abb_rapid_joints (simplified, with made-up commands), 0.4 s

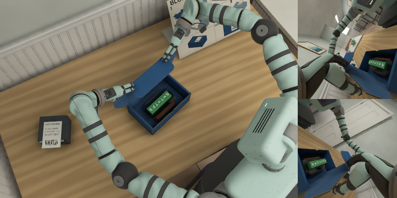R joints 113 50 -119 55 -12 89 36, 613 -126 222, 11 46 -88, -34 85 41, 71, tips 13 -2 104, 17 82 105, 4 81 106. L joints 77 38 -22 54 149 -115 -47, 613 127 224, 12 -46 -88, 36 84 -40, 71, tips 13 3 105, 18 -81 105, 4 -81 106. Torso joints 196. Base. Camera 163 402 1323, 30 -27 -91, -70 -71 -2
T_ROB_R: MoveAbsJ [112.9,50.0,-119.5,54.7,-12.1,89.4,35.6], v10, fine, tool0;
T_ROB_R: g_MoveTo 71.5;
T_ROB_R: Set_thumb [13.0,-2.4,104.3];
T_ROB_R: Set_index [17.5,82.2,105.1];
T_ROB_R: Set_middle [3.5,81.1,105.6];
T_ROB_L: MoveAbsJ [77.1,37.8,-22.2,53.8,149.4,-114.7,-47.0], v10, fine, tool0;
T_ROB_L: g_MoveTo 71.5;
T_ROB_L: Set_thumb [12.7,3.0,104.8];
T_ROB_L: Set_index [17.7,-81.4,105.0];
T_ROB_L: Set_middle [3.8,-80.8,105.7];
Set_torso [195.8];
Set_base [0.0,0.0,0.0];

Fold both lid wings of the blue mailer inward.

T_ROB_R: MoveAbsJ [109.8,55.3,-118.7,64.4,0.4,78.2,48.5], v100, fine, tool0;
T_ROB_R: g_MoveTo 71.1;
T_ROB_R: Set_index [17.5,81.2,105.1];
T_ROB_L: MoveAbsJ [67.8,39.9,-19.9,63.4,146.8,-100.2,-36.3], v100, fine, tool0;
T_ROB_L: g_MoveTo 71.2;
T_ROB_L: Set_thumb [12.7,2.9,104.9];
T_ROB_L: Set_index [17.7,-81.3,105.8];
T_ROB_L: Set_middle [3.8,-81.0,105.7];
Set_base [-0.2,-0.1,0.0];
